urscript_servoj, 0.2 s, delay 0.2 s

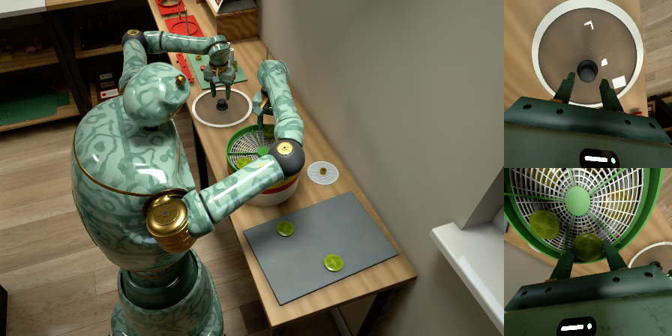R joints 112 -5 -84 75 141 -120 67, 460 95 180, -1 1 -100, -81 58 1, 54. L joints 128 89 -119 116 -124 106 -133, 392 448 65, 0 0 -100, -81 59 0, 46. Torso joints 265. Base. Camera 78 -827 1107, 22 63 -75, 94 -33 0
servoj([1.9538, -0.0921, -1.4696, 1.3045, 2.4550, -2.0873, 1.1763]) # right
rq_move(130) # right
servoj([2.2345, 1.5517, -2.0854, 2.0267, -2.1669, 1.8532, -2.3135]) # left
rq_move(147) # left
set_torso([0.265])
set_base([0.000, 0.000, 0.0000])

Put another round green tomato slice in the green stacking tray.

servoj([1.9074, -0.0911, -1.4817, 1.3164, 2.3957, -2.0560, 1.1625]) # right
set_base([0.000, 0.000, 0.0002])
